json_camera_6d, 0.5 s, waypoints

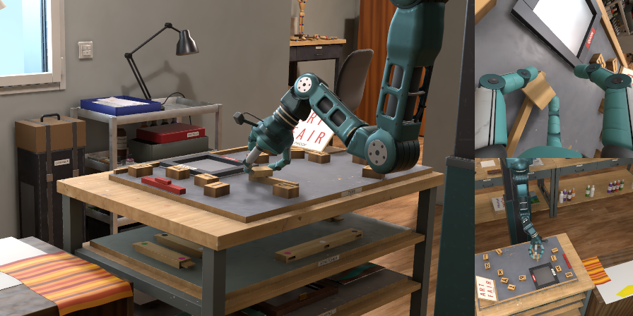R 50 7 1930, -32 56 77, 64 -47 61, 59, tips 0 -36 153, 36 21 152, -31 18 153. Base. Camera 1347, 3 -98 -22
{"arm": {"position": [0.050, 0.007, 1.930], "rotation": [-0.699, -0.684, 0.208, 0.641, -0.471, 0.605], "gripper": 0.059, "thumb": [0.000, -0.036, 0.153], "index": [0.036, 0.021, 0.152], "middle": [-0.031, 0.018, 0.153]}, "base": [0.000, 0.000, 0.000]}

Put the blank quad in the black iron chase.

{"arm": {"position": [-0.006, -0.024, 1.960], "rotation": [-0.757, -0.650, 0.068, 0.495, -0.502, 0.709], "gripper": 0.044, "thumb": [0.000, -0.029, 0.151], "index": [0.037, 0.021, 0.152], "middle": [-0.022, 0.012, 0.150]}, "base": [0.000, 0.000, 0.000]}
